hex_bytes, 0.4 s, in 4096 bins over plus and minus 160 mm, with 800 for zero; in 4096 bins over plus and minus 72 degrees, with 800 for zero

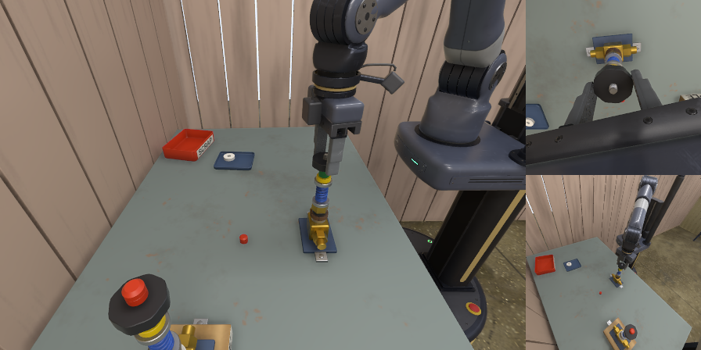R 107 247 407, 0 100 0, 19 0 -98, 49. Base. Camera 444, -1 56 83, 100 3 0

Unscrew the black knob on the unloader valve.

7FC8077FD7FE801AB6704800800800
